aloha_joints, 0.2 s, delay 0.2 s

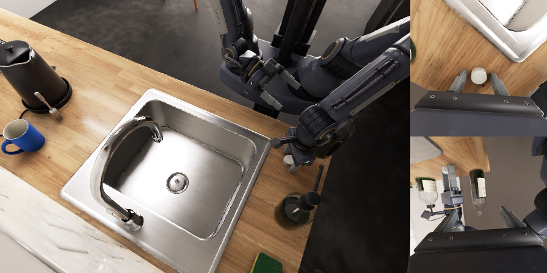R joints -15 21 10 144 -61 -44 10, 295 82 1064, 21 94 -26, -98 22 0, 100. L joints 5 30 16 110 -37 51 159, 426 176 927, 0 0 -100, -83 -55 0, 56. Torso joints 526. Camera 844 84 1635, -44 -24 -86, -47 88 0
[0.081, 0.517, 0.272, 1.926, -0.640, 0.882, 2.773, 0.51, -0.267, 0.358, 0.172, 2.507, -1.061, -0.761, 0.173, 0.91, 0.526]

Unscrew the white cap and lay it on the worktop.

[0.066, 0.431, 0.304, 1.882, -0.564, 1.002, 2.719, 0.51, -0.267, 0.358, 0.172, 2.507, -1.061, -0.762, 0.172, 0.91, 0.526]
